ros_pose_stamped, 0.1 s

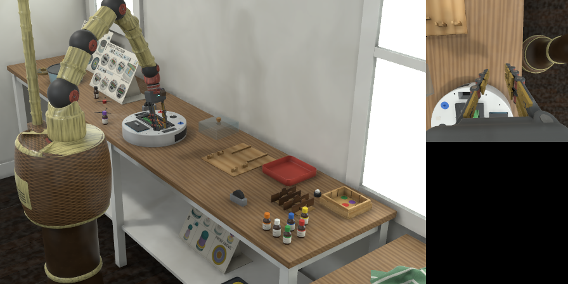R 568 162 157, 2 -26 -97, -100 -8 0, 40. Base. Camera -812 -2365 1400, 50 75 -42, 83 -55 0
pose: {position: {x: 0.5676, y: 0.1618, z: 0.1573}, orientation: {x: 0.729, y: -0.672, z: 0.097, w: 0.087}}
gripper: {position: 0.0402}
base: {forward: 0.0000, left: 0.0000, turn_left: 0.000}

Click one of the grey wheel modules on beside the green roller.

pose: {position: {x: 0.5717, y: 0.1070, z: 0.1605}, orientation: {x: 0.724, y: -0.671, z: 0.121, w: 0.109}}
base: {forward: 0.0000, left: -0.0001, turn_left: 0.000}
